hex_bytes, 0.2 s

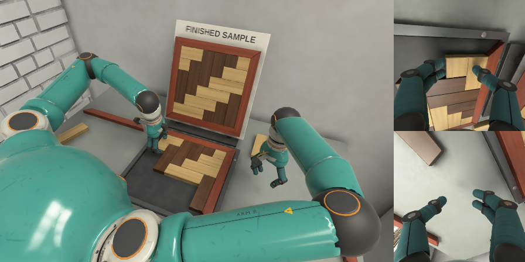R 243 603 463, 1 100 0, -54 0 84, 48, tips 0 -33 145, 12 33 147, -12 32 146. L -120 644 649, 8 97 22, 36 -23 91, 50, tips 0 33 145, 12 -34 147, -12 -34 147. Base. Camera 680, 2 66 75, 100 -3 0

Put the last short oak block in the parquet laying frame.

8008008008008008009E380080080080080080080080080080C81D7498B38108039DF800800800800800800800800800800800800
